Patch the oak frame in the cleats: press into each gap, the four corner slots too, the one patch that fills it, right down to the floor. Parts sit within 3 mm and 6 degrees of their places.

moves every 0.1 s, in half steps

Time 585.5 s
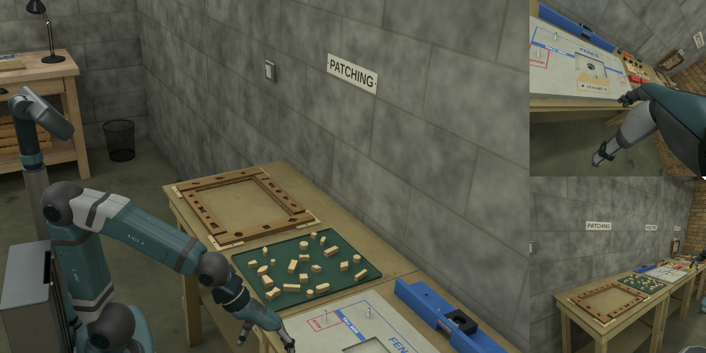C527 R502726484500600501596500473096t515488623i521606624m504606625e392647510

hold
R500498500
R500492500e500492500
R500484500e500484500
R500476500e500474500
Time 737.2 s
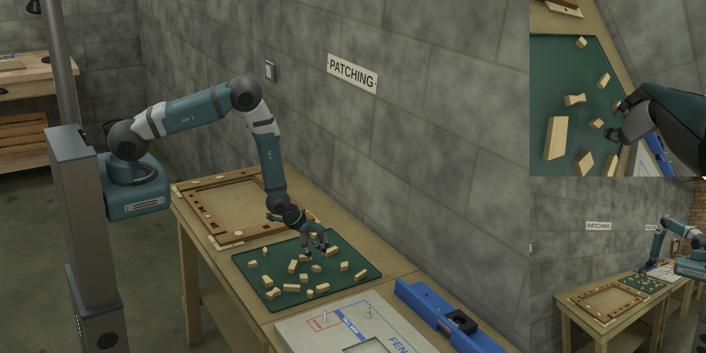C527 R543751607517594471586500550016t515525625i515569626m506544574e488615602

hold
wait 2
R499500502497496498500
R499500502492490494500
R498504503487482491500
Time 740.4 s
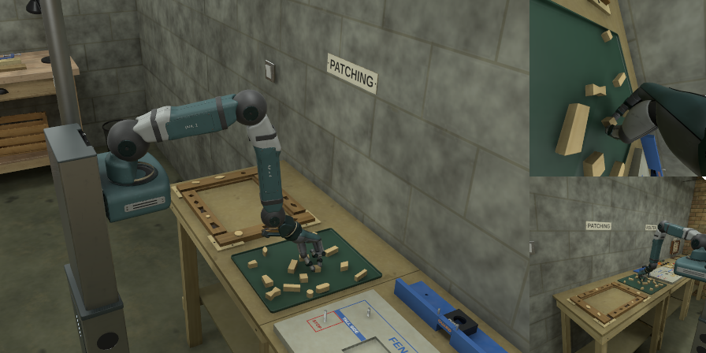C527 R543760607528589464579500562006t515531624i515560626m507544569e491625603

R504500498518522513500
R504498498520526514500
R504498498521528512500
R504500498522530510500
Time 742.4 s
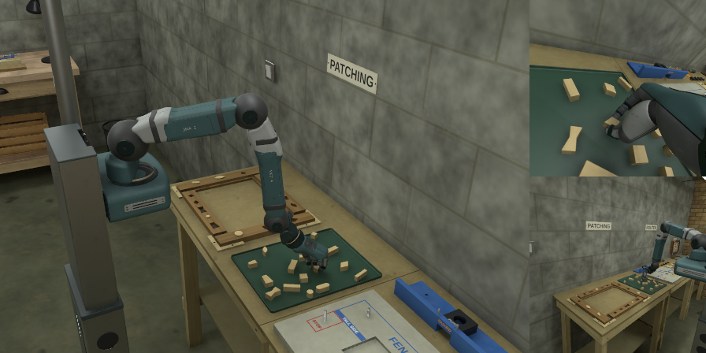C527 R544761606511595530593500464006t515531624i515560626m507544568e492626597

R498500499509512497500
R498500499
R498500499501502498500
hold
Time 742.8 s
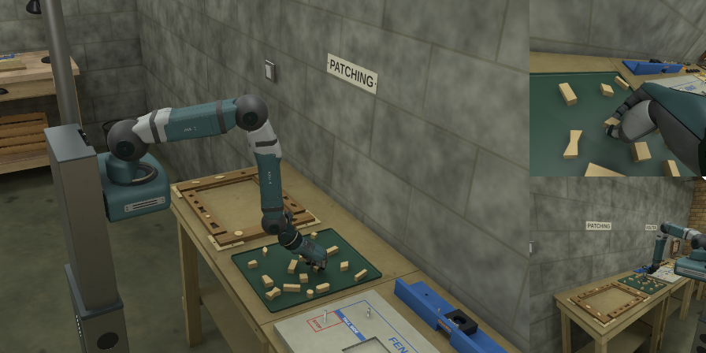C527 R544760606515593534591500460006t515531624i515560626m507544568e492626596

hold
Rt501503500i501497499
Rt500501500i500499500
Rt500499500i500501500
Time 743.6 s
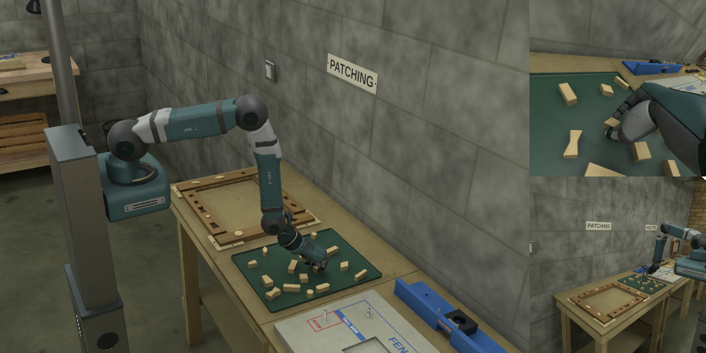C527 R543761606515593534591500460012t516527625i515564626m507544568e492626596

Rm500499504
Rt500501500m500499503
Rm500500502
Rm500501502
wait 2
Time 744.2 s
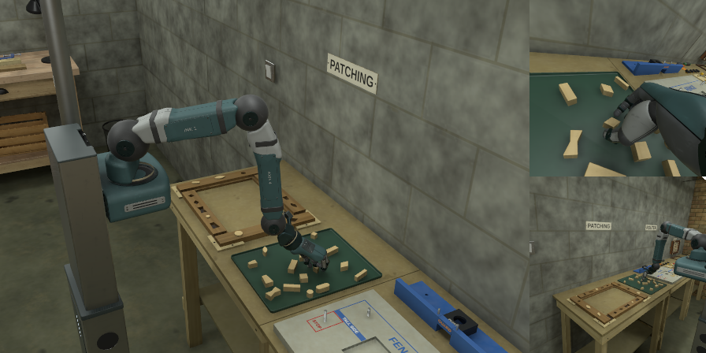C527 R543761606515593534591500460017t516524625i515570626m507544574e492626596

R500490500
R500476500
R502456501496496502500
R502446501489488505500
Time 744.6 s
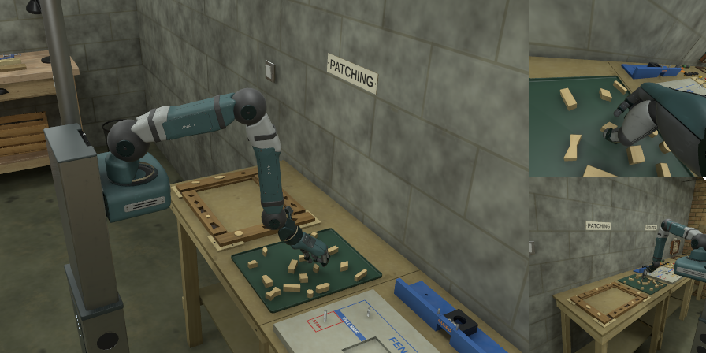C527 R544754606514594532592500461017t516524625i515570626m507544574e491622596

R503458502480476508500
R503480502473466508500
R503494502468460507500
R504498505467456506500
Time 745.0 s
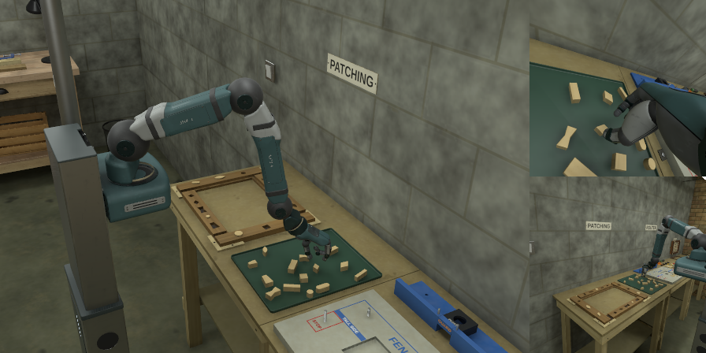C527 R544750606503599515599499485017t516524625i515570626m507544574e488615597

R502498504468454504500
R499500504469458503500
R499500502476468500500
R500500503484478499500
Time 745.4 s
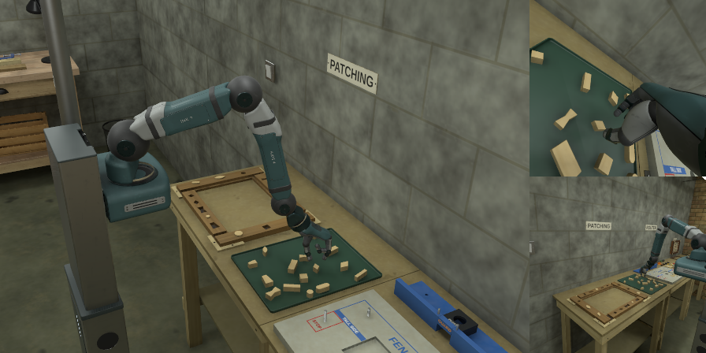C527 R544750605500600496599500512017t516524625i515570626m507544574e488614599

hold
R500500500
R500500500500500500500
hold
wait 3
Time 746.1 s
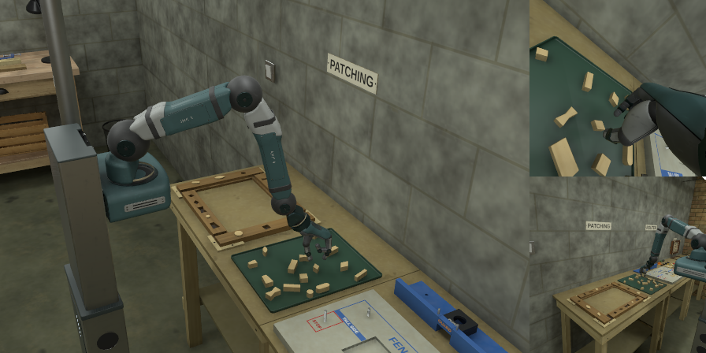C527 R544750606501600494599500515017t516524625i515570626m507544574e488614599

R500500500496494499500t500501500i500498500
R499500502491486499500
R498500506483476496500
R497500508477466494500
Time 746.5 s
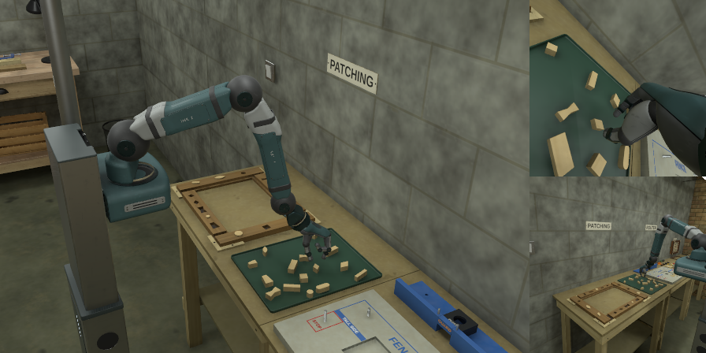C527 R544750606504599486596500527016t516525625i515568626m507544574e488614600

R496502509472460491500
R496502509470458487500
R493504510470460484500
R494506508473462483500
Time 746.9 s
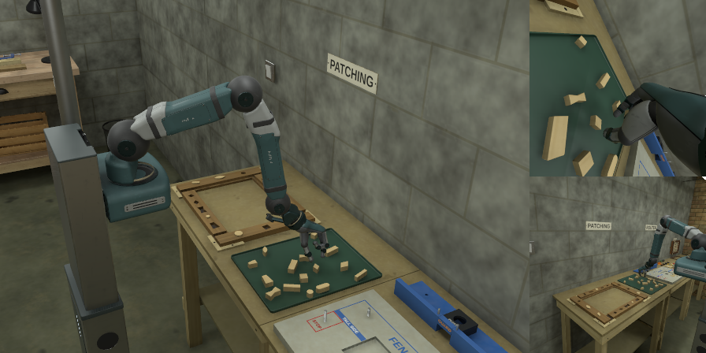C527 R543751607520593469585499553016t516525625i515568626m507544574e488615602

R495516507478470487500
R495528504485480490500
R496536502492490494500
R500538500
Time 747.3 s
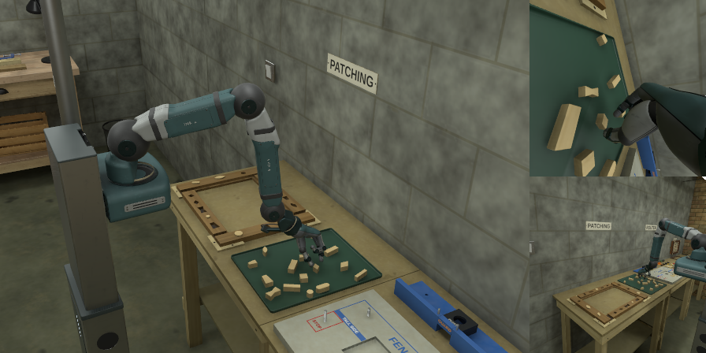C527 R543756608530588463577500564016t516525625i515568626m507544574e490621604

R502530501
R500522500
hold
hold
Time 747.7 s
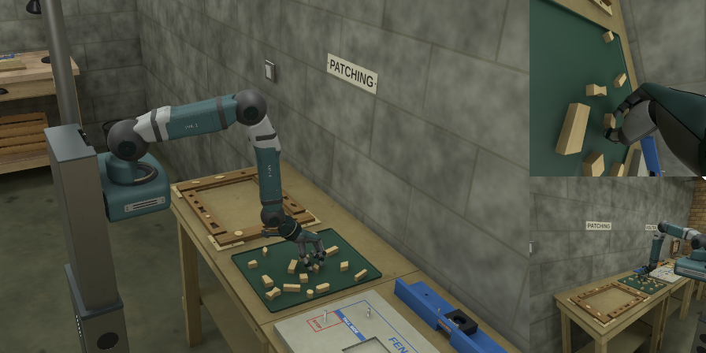C527 R543760608530588463577500564016t516525625i515568626m507544574e491625604

hold
Rt499505500i500493500
hold
Rt500505500i501492500
Rt500505500i501492500
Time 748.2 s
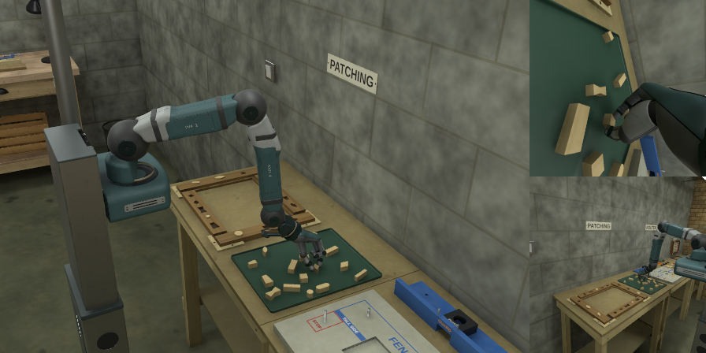C527 R543760608530588463577500564008t515530625i516562626m507544574e491625604

Rt500505500i501492500
Rt500504499i500495498
Rt501505498i501495497m500500497
R500502500
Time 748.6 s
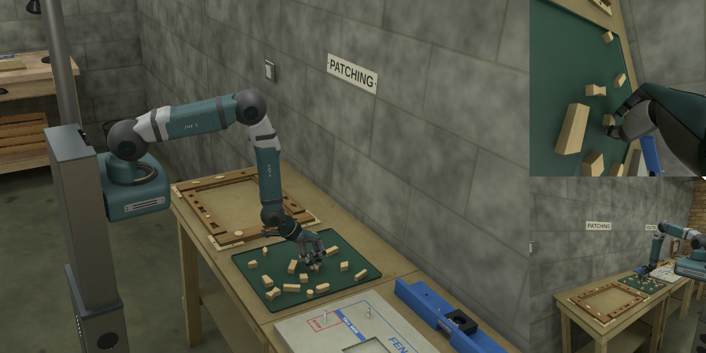C527 R543760608530588463577500564006t515530625i516559627m507544574e491625604

Rm500500497
Rt500504499m500500497
hold
hold
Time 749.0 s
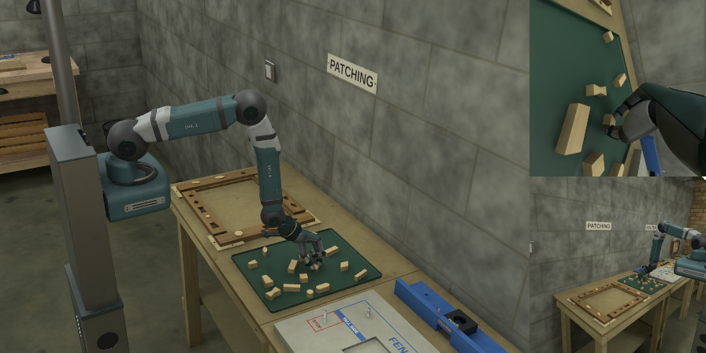C527 R543760608530588463577500564006t515530624i516559626m507544570e491625604

R500500500503504502500
R500500500507508505500
R503500500513516509500
R504500498518522513500
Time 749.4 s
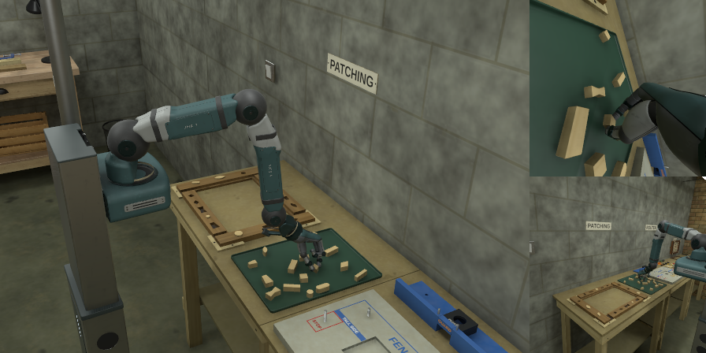C527 R543760608527590465580500561006t515530624i516559626m507544569e491625603

R505498496521526512500
R505498496521528512500
R503498495522530510500t502504499i500496499m500500499
R502500497522530510500
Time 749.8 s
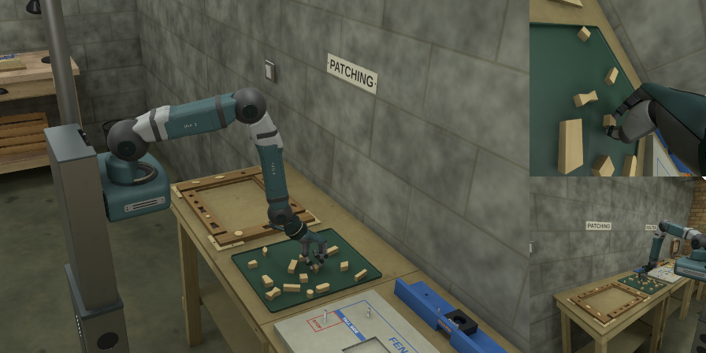C527 R544760607511597477591500542007t515530624i516559625m507544569e491623602

R502500497521530508500
R502500497521530508500
R503500495523532506500
R503500495521532505500
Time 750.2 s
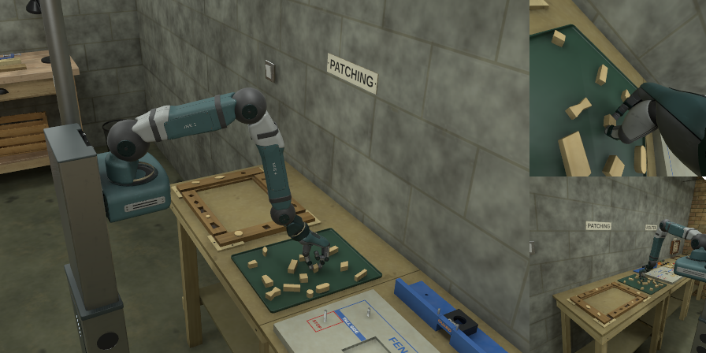C527 R544760607502600491598500521007t516530624i516559626m507544568e491623600

R501500496520530502500
R498500496522530500500
R498500496522530500500
R499500494522530500500
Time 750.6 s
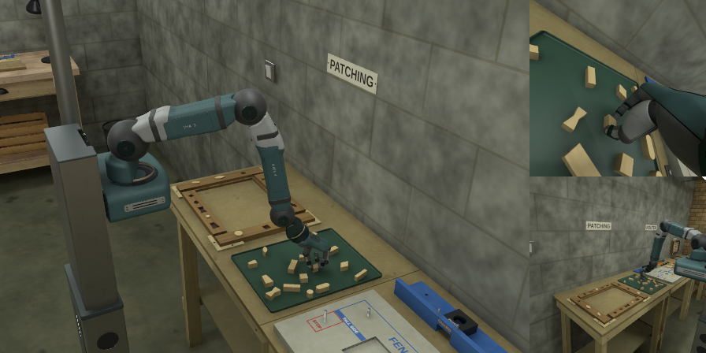C527 R544760607500600506600500499007t516530624i516559626m507544568e491623599

R501502496521530498500
R499502494522530496500
R499502494522530496500
R496502495523530494500
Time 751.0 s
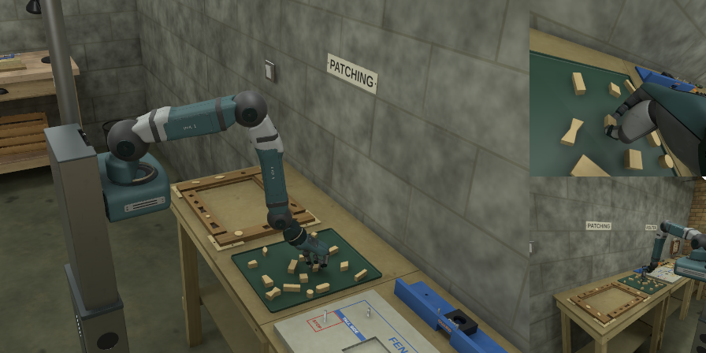C527 R544760607505598521597500477007t516530624i516559626m507544568e491624598

R495502497523530492500
R495502497523528492500t499504499
R498502496523526492500
R498502496521524490500
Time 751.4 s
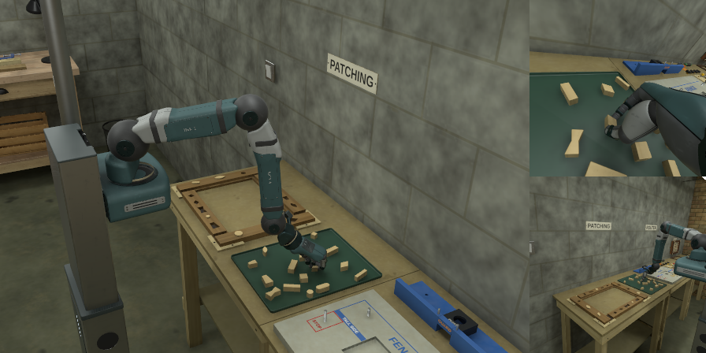C527 R543760607516592535591500458006t515530624i516559626m507544568e492626597

R498502496516518491500
R497500498509510494500
R498492499505504496500
R500484500
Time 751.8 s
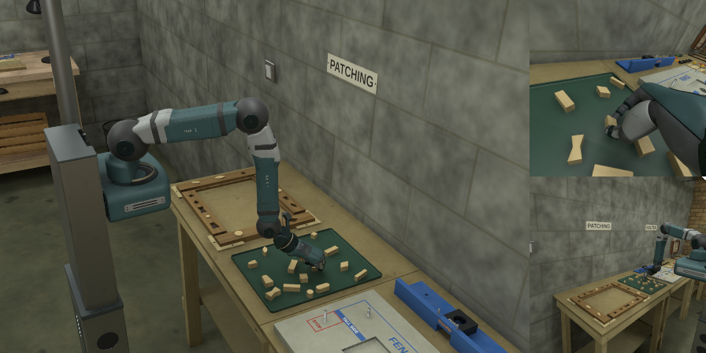C527 R543760606523588540587500450006t515530624i516559626m507544568e492628596

R500476500
R500474500
R500480500500500500500
hold
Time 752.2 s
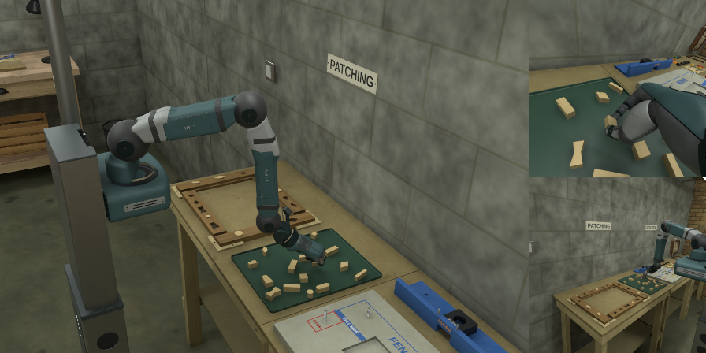C527 R543755606524588541586500450006t515530624i516559626m507544568e491624596

hold
hold
R502508501496496502500
R502516501495494504500
R502522501495494504500
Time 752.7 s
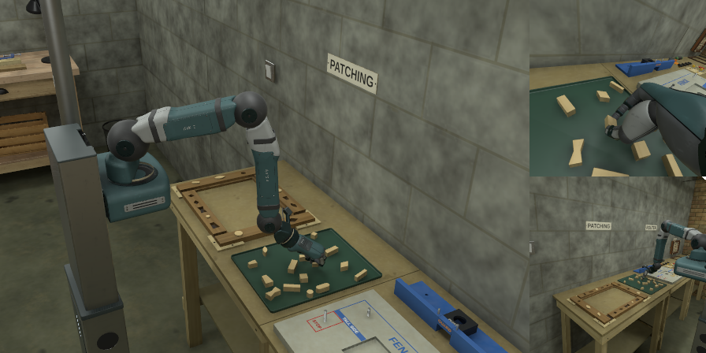C527 R543757606522589540588500452006t515530624i516559626m507544568e491624596

R500524500496496502500
R500520500
R500512500
hold
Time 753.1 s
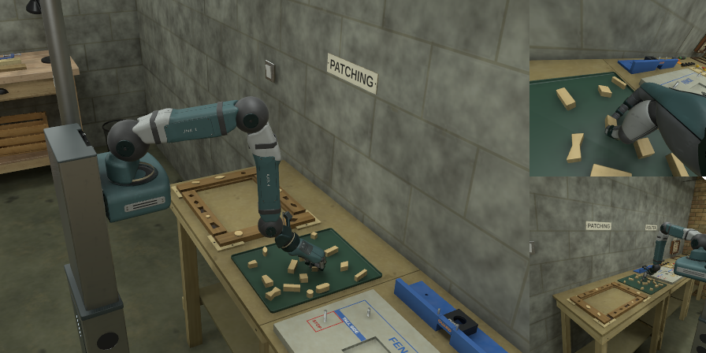C527 R543761606520590538588500453006t515530624i516559626m507544568e492628596

hold
R500492500
R500482500
R500474500
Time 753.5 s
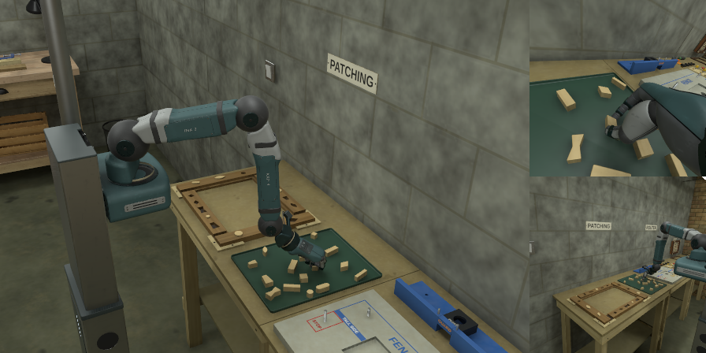C527 R543759606520590538588500453007t515530624i516559626m507544568e492626596

R500472500
R500482500499498502500
R500494500
R500500500500500500500
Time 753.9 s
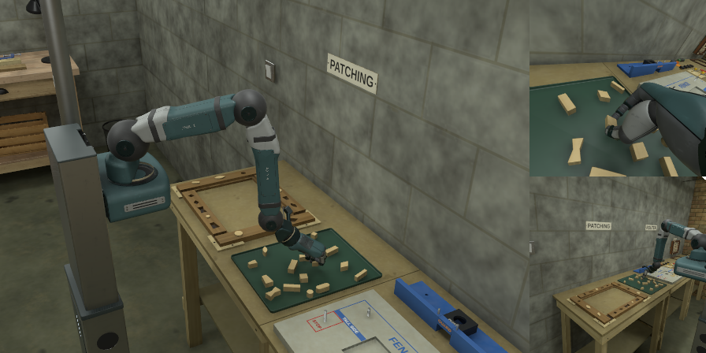C527 R543756606520590538589500454007t515530624i516559626m507544568e491623596

hold
hold
R496482517500496500500
R493468539500490500500
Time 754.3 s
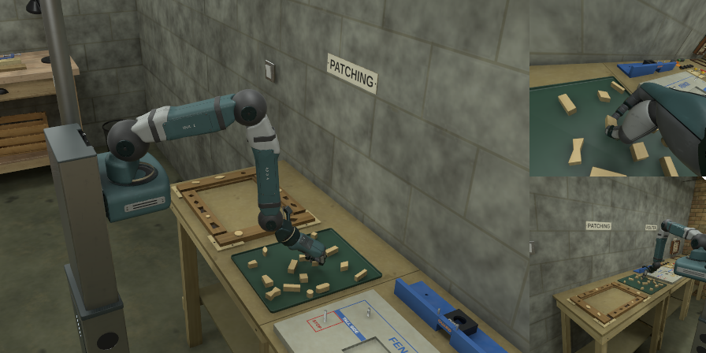C527 R543755607520590538589500454007t515530624i516559626m507544568e491622597

R481468572499484502500
R472480600499478502500
R464492619500472500500
R459498622500472500500
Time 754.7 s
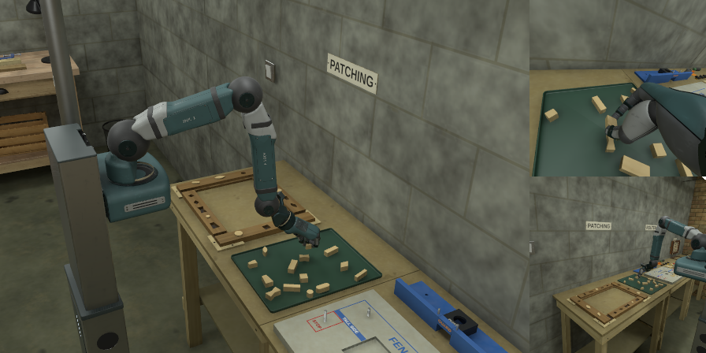C527 R538750625514591540595500468007t515530624i516559626m507544568e488617608

R450500621500472500500
R444498619500470500500
R437500615500470500500
R432500611499470502500
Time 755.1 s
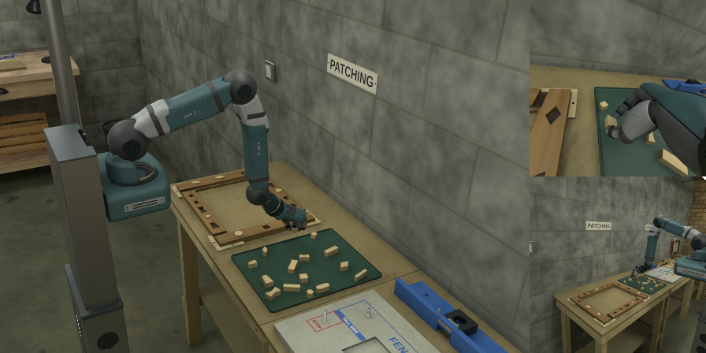C527 R527750649505591541599500488007t515530624i516559626m507544568e483616623

R426500609499470502500
R422498604500472500500
R419500599500472500500
R415500594500472500500
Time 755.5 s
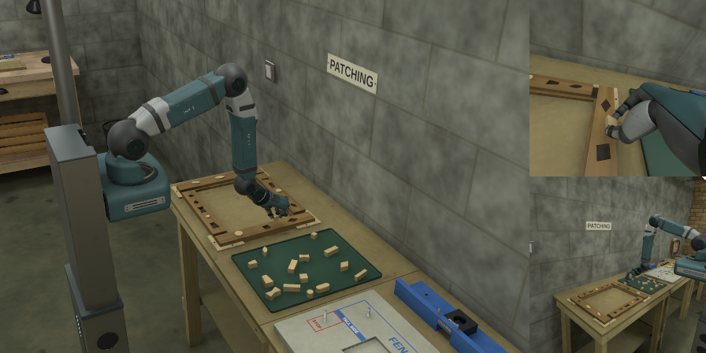C527 R511750669497591540600500508007t515530624i516559626m507544568e476616637

R409500588500470500500
R405498585500470500500
R401498580500470500500
R399500576500472500500
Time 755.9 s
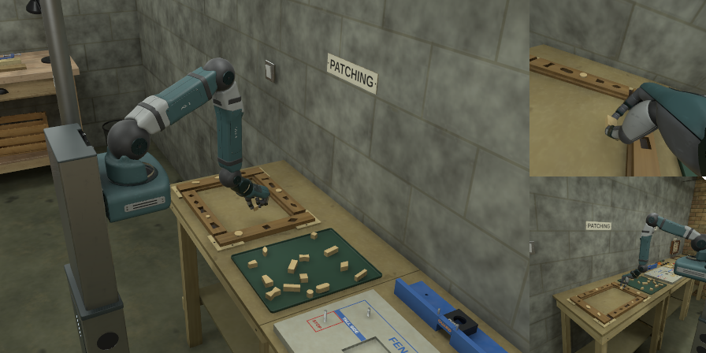C527 R492750686489592538596500529007t515530624i516559626m507544568e466615649

R396500569499472502500
R393500562499472502500
R389498554500470500500
R388500549500470500500
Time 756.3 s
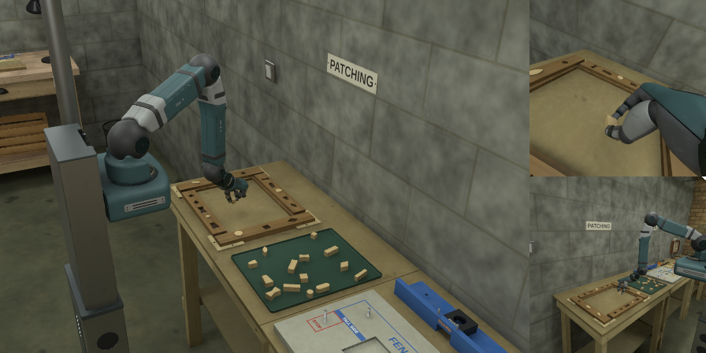C527 R470750698481592534588500548007t515530624i516559626m507544568e453615659

R386500545500472500500
R387500540500472500500
R393500531500474500500
R404502523500476500500
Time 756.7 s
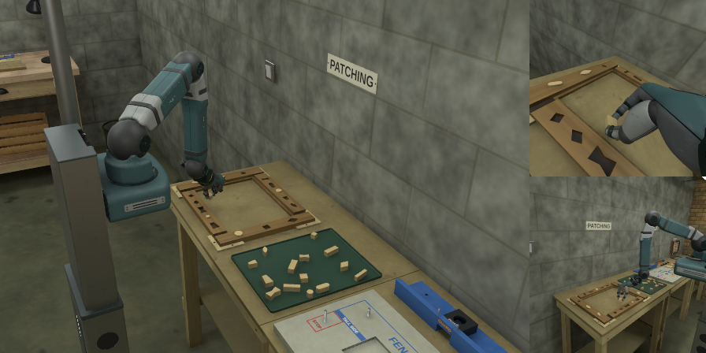C527 R448750706476592530577500564007t515530624i516559626m507544568e440615666

R432508514500484500500
R461514507500490500500
R485516504
R493514503
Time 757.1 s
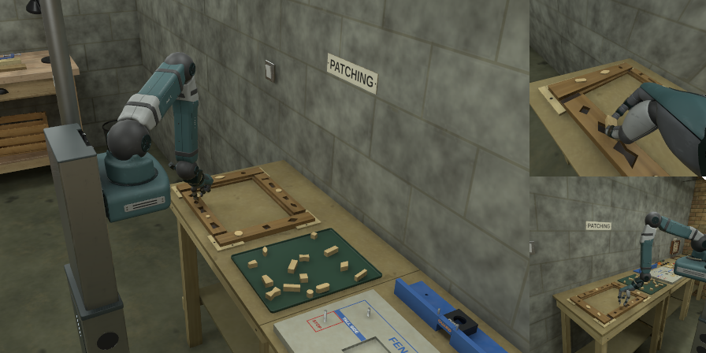C527 R439752708473592527571500570007t515530624i516559626m507544568e434617670

R497508500
hold
hold
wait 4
R494504505497496500500
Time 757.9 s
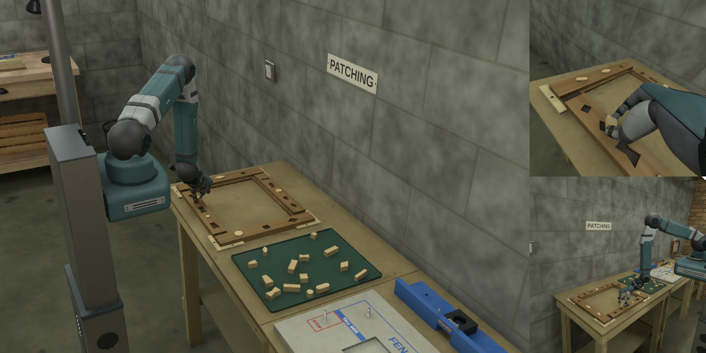C527 R438753708473592527571500570007t515530624i516559626m507544568e434618670

R490510510496494499500
R490512510497494498500t501505499
R495512507498496499500
R498510503498498499500
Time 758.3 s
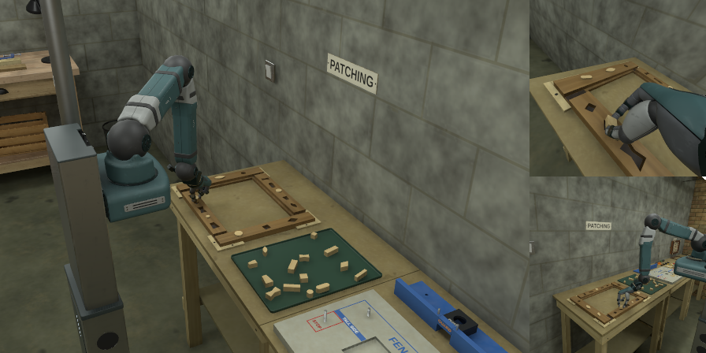C527 R437755709473593525569501573006t515530624i516559626m507544568e433619671

R499508502
R498504499
hold
R498502499
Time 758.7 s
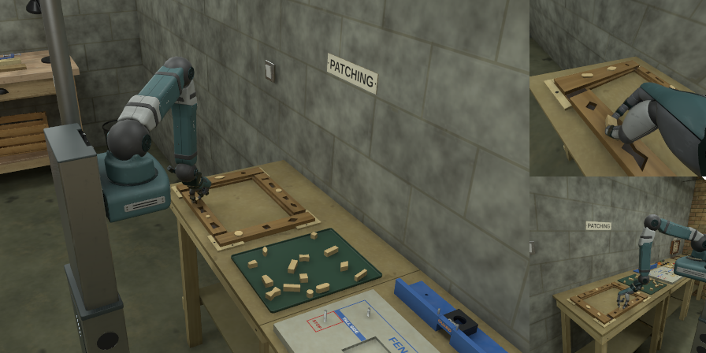C527 R436757709473593524568501573006t515530624i516559626m507544568e433620671

R500502500
hold
hold
hold
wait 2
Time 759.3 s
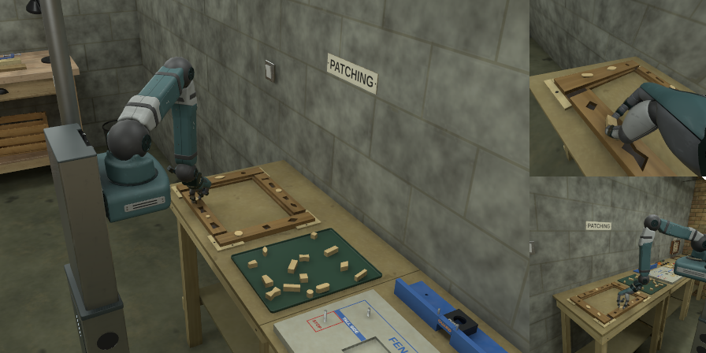C527 R436757710473593524568501573006t515530624i516559626m507544568e433621671

R500502500
hold
hold
hold
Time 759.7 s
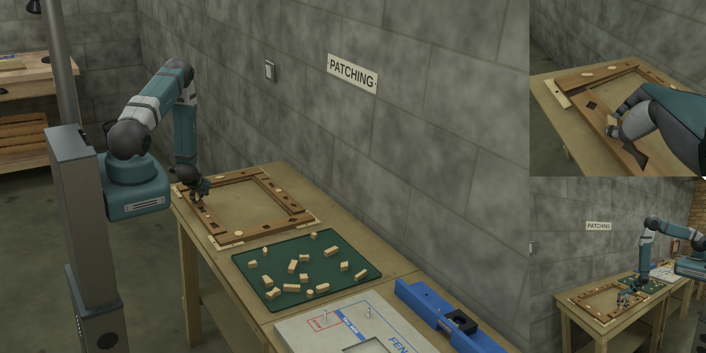C527 R437757710473593524568501573006t515530624i516560626m507544568e433621671

hold
hold
hold
Rt500502500i500498500
Rt500501500i500499500
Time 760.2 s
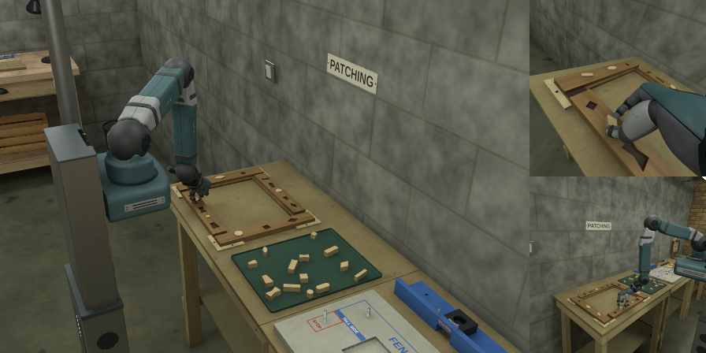C527 R437757710473593524568501573007t515530624i516560626m507544568e433621671

Rt500498500i500502500
Rt500496500i500504500
Rt500492499i499510499m500500502
Rt500494500
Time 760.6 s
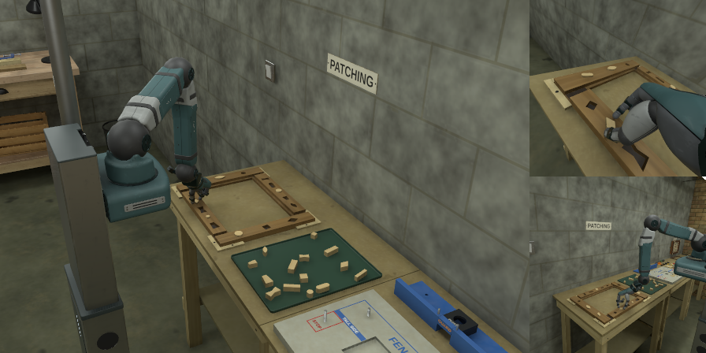C527 R436757710473593524568501573013t515526624i515564626m507544569e433621671

Rt501498500i500505500
Rt500501500m499500502
Rm499500502
Rm500500502
R500496500m500500502
R500488500m500500502
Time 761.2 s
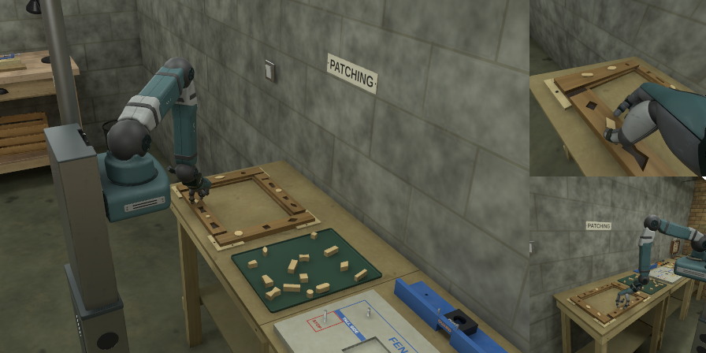C527 R436757710473593524568501573017t515525624i515570626m506544572e433621671

R498482496
R495478494500498500500m500500501
R485482487m500500501
R476490478501496498500
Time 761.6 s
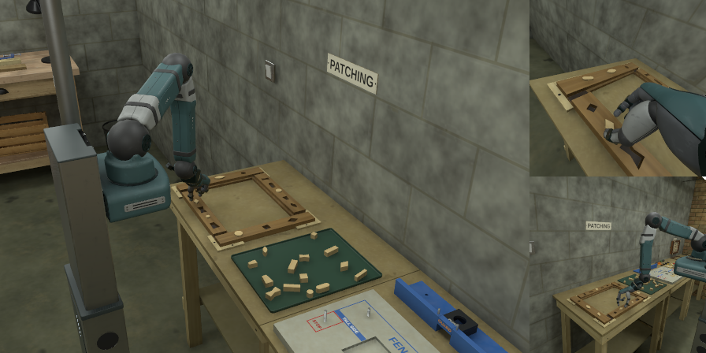C527 R435753708473593524567501574017t515525624i515569626m506544574e432617670

R476502478503496500500
R488514486
R495518497
R500518500
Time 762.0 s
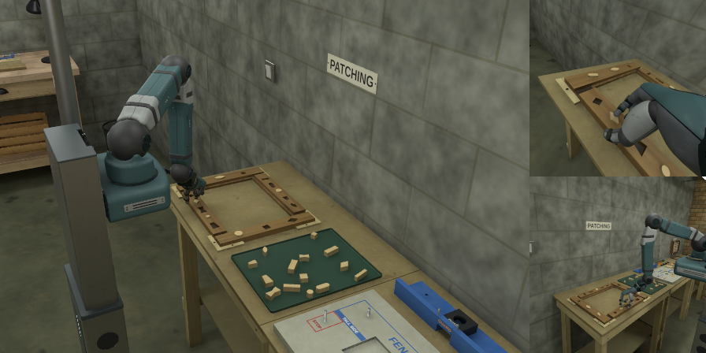C527 R432755705473593524566500575017t515525624i515569626m506544574e431619671

R500512500
R500506500
hold
hold
R504488498t501502500i500497499
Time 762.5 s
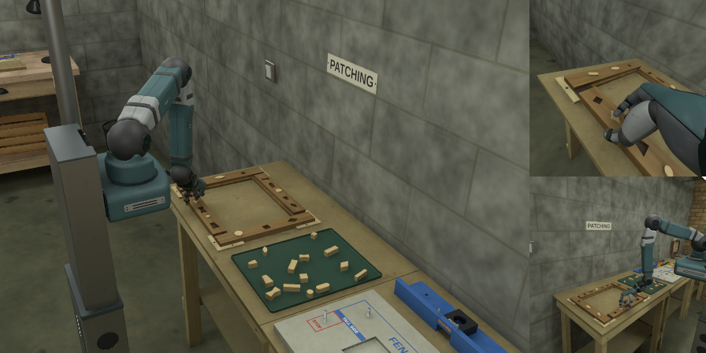C527 R432756705473593525566499575017t515525624i516569626m506544574e431620672

R511472495497502500500t501503500i500495499m500500498
R536466486498508499500m500500497
R564472471497514498500t500502500m500500497
R589484457497520498500t499499500i499502500m500500502
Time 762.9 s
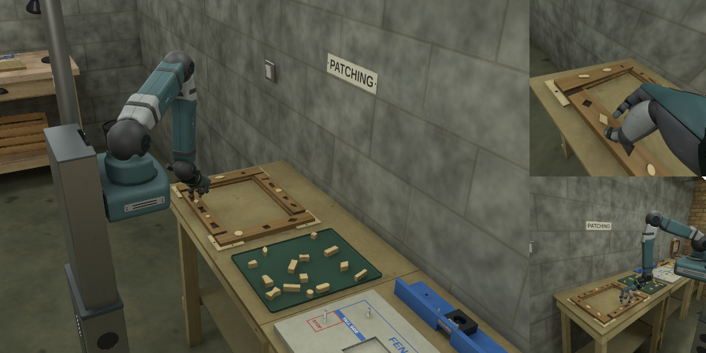C527 R439751703475594525570500571011t516527624i516564625m506544571e435614668

R604494446495524497500m500500502
R609500437495526497500m500500502
R607500431495526497500m500500501
R601498424495526497500
